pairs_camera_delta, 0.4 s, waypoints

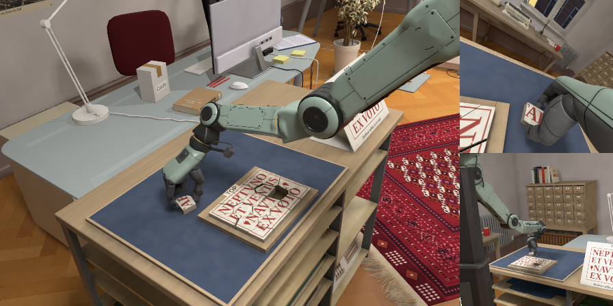R -127 138 1159, 5 84 55, -90 28 -34, 24, tips 19 26 148, 20 86 149, 8 52 83, -13 49 74. Base. Camera 777, -5 -84 -55

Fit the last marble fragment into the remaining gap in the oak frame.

position x=+0 y=-17 z=-11 grip=-15 thumb thumb_x=+1 thumb_y=+18 thumb_z=-4 index index_x=+2 index_y=-17 index_z=-4 middle middle_x=+0 middle_y=+0 middle_z=-6 ring ring_x=+0 ring_y=+1 ring_z=-3 | base forward=+0 left=+0 turn_left=+0.0
